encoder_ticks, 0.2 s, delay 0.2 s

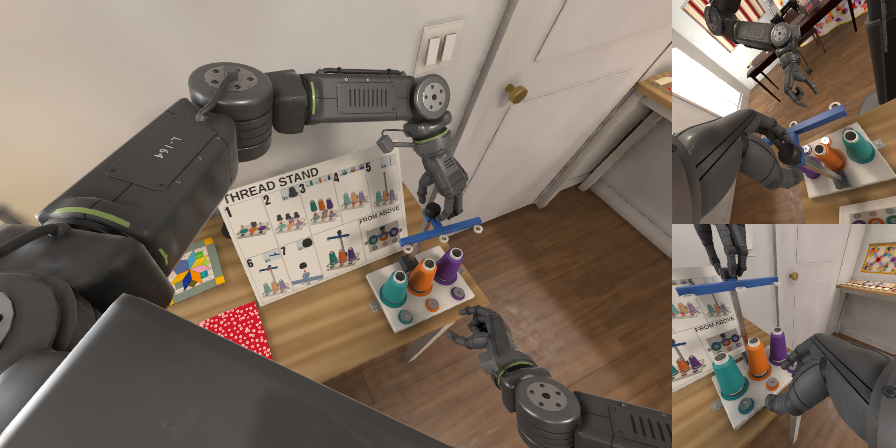R joints 62 58 -124 129 153 56 -24, 365 -119 158, 18 63 -76, 96 -27 0, 24, tips 12 13 104, 12 64 105, 5 36 63, -8 34 55, -18 33 50. L joints 83 17 -97 65 125 -69 -80, 524 -5 268, 0 0 -100, 48 88 0, 36, tips 13 -15 105, 20 -63 105, 5 -63 105, -8 -33 55, -18 -33 50. Torso joints 886. Base. Head 23 56. Camera 120 26 744, 51 22 -83, 39 -92 0
2752,2704,638,3520,3787,2680,1779,24,12,13,104,12,64,105,5,36,63,-8,34,55,-18,33,50,2991,2241,941,2793,3468,1268,1134,36,13,-15,105,20,-63,105,5,-63,105,-8,-33,55,-18,-33,50,886,0,0,2048,2308,2684

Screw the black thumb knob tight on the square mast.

2757,2707,638,3528,3792,2682,1775,25,12,13,104,12,64,105,5,36,63,-8,34,55,-18,33,50,3061,2330,837,2997,3390,1551,1524,41,13,-12,105,20,-66,105,5,-67,106,-8,-33,56,-18,-33,50,883,0,0,2048,2308,2684
